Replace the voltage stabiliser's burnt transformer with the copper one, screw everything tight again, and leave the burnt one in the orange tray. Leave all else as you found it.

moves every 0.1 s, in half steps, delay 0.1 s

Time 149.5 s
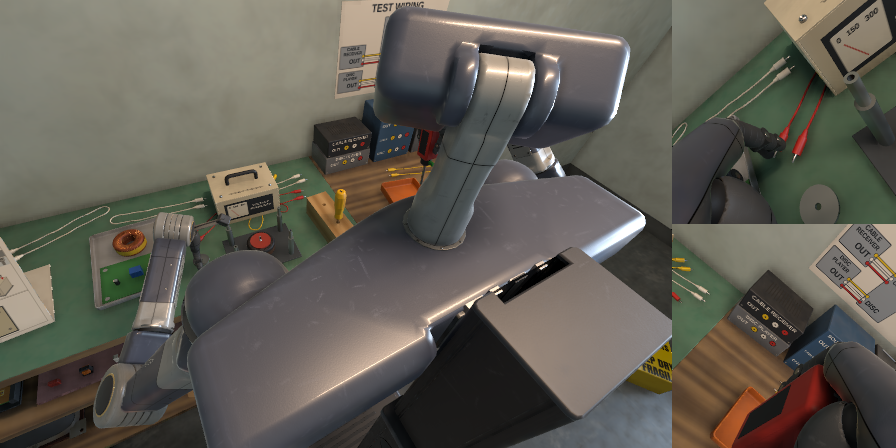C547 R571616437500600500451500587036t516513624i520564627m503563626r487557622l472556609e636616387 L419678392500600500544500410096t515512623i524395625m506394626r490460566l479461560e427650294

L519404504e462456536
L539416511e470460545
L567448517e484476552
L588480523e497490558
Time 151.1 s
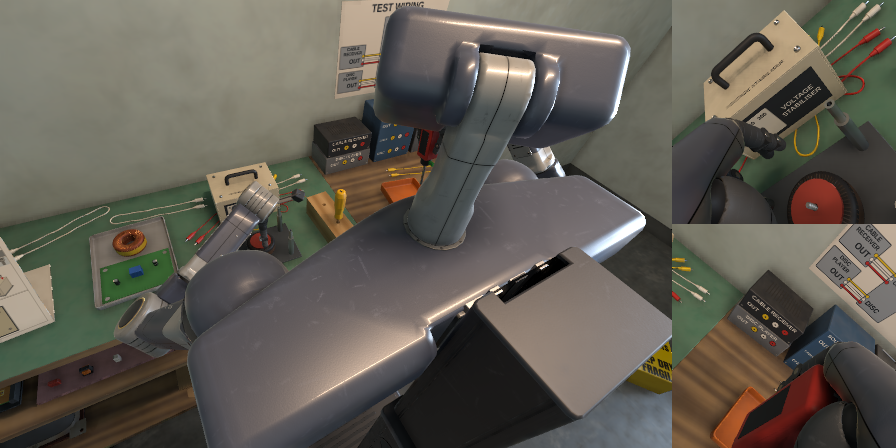C547 R571616437500600500451500587036t516513624i521564627m503563626r486557622l472556609e636616387 L461673404500600500544500410096t515512623i524395625m506394625r490460566l479461560e429647320

L499502496t500499500i500501500
Rt505536491r499500501 L497520496t500495502i500503501m500503500r500500499l500500499
L500542498t500499501i500499500m500500499r499500500l500499500
L500552498m500501500r499500500l500499500
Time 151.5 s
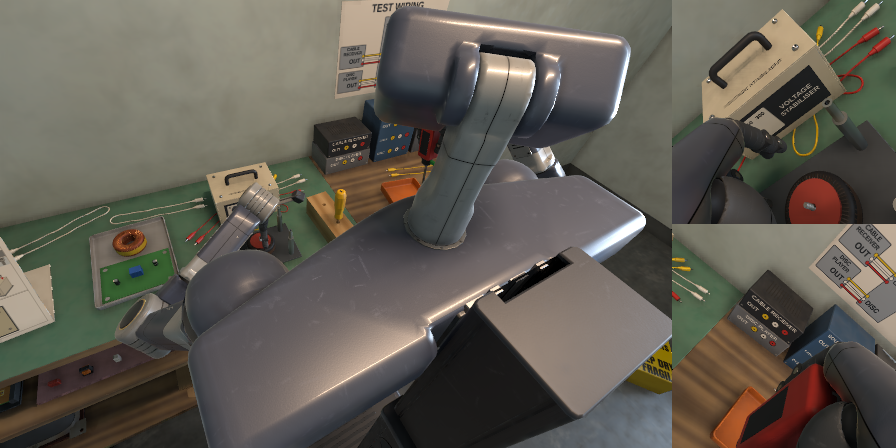C547 R571616437500600500451500587036t511513624i522564627m504565627r487556622l472556609e636616387 L461675404500600500544500410096t515511623i523399626m506395625r490460566l479461560e429648319

Rt503536491r501499499 L499554496r500500501l500500501
L499546496r501500500e509514482
L500536498e504508489
Rt507536491r499501500 L500520498
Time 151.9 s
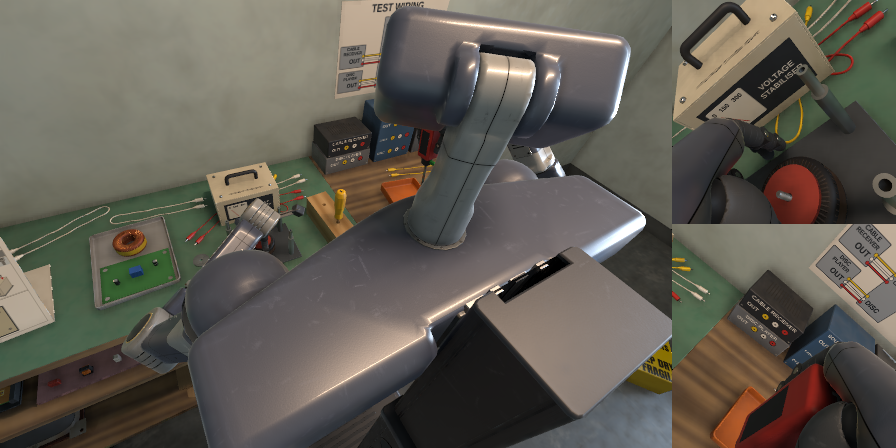C547 R571616437500600500451500587036t512513624i522564627m504564627r487555622l472556609e636616387 L461686404500600500544500410096t516511623i524395625m506395625r490460567l478461560e432653315

hold
Rt505536491r500499500 Ll500500499
hold
Lt499494501i500506501m500504500
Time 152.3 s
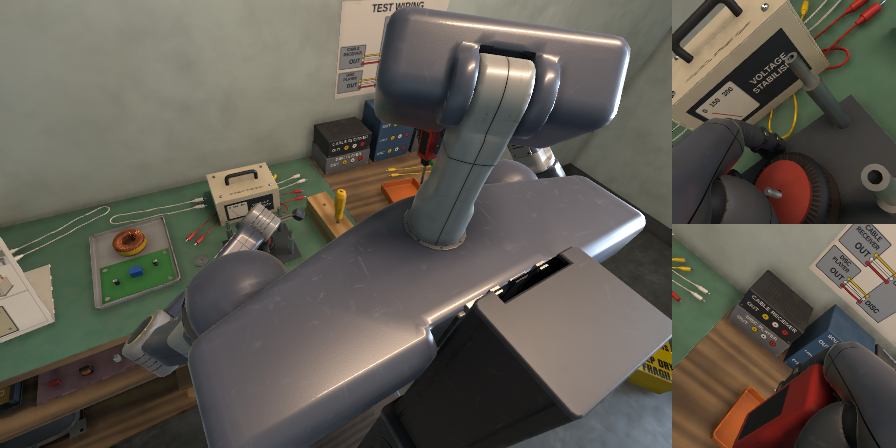C547 R571616437500600500451500587036t515513624i522564627m504564627r487555622l472556609e636616387 L461689404500600500544500410096t516511623i524395625m506395625r491460566l478461560e432653314

Lt499493501m500505500
Lt500496501i500506500m500505500
Lt500499501i500504500m500505500
Li500504500m500505500
